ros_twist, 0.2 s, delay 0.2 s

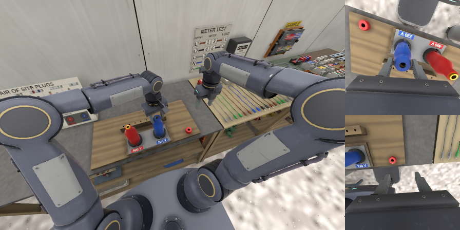R 370 -312 248, 0 0 -100, 0 -100 0, 63. L 408 -73 195, 0 0 -100, -21 98 0, 49. Base. Camera 43 -27 677, 58 -21 -78, -34 -94 0

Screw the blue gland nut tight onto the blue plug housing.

right_twist: {linear: {x: 0.000, y: 0.000, z: 0.000}, angular: {x: 0.00, y: 0.00, z: 0.00}}
right_gripper: {position: 0.063}
left_twist: {linear: {x: 0.000, y: 0.000, z: 0.000}, angular: {x: 0.01, y: 0.02, z: 1.36}}
left_gripper: {position: 0.049}
cmd_vel: {linear: {x: 0.000, y: 0.000}, angular: {z: 0.00}}
